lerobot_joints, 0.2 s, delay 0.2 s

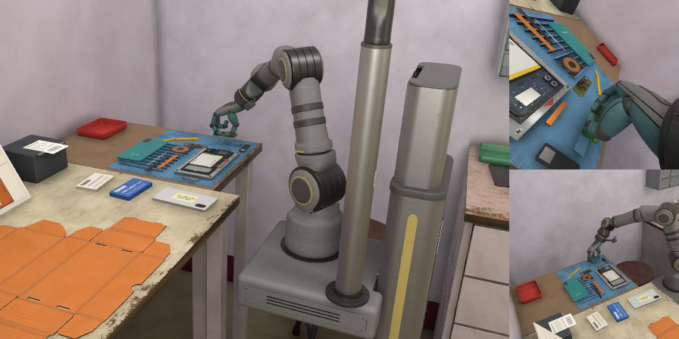R joints 27 13 -27 102 50 52 -79, 417 -277 30, 4 4 -100, 100 1 4, 0, tips 14 29 90, 15 47 92, 6 36 57. Torso joints 340. Base. Camera -214 1134 581, 32 -86 -39, -93 -36 3
{"j1.pos": 27.0, "j2.pos": 13.2, "j3.pos": -26.6, "j4.pos": 102.0, "j5.pos": 49.6, "j6.pos": 52.5, "j7.pos": -78.7, "grip.pos": 0, "thumb_x.pos": 14.3, "thumb_y.pos": 29.4, "thumb_z.pos": 90.1, "index_x.pos": 15.4, "index_y.pos": 47.0, "index_z.pos": 91.8, "middle_x.pos": 5.6, "middle_y.pos": 36.2, "middle_z.pos": 57.4, "t1.pos": 340.0, "forward.pos": 0.0, "left.pos": 0.0, "turn_left.pos": 0.0}

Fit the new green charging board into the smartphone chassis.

{"j1.pos": 18.7, "j2.pos": -3.6, "j3.pos": -22.1, "j4.pos": 119.1, "j5.pos": 39.1, "j6.pos": 41.1, "j7.pos": -65.4, "grip.pos": 0, "thumb_x.pos": 14.7, "thumb_y.pos": 31.4, "thumb_z.pos": 88.9, "index_x.pos": 15.7, "index_y.pos": 45.1, "index_z.pos": 90.4, "middle_x.pos": 5.8, "middle_y.pos": 36.1, "middle_z.pos": 58.1, "t1.pos": 340.0, "forward.pos": 0.0, "left.pos": -0.2, "turn_left.pos": 0.0}
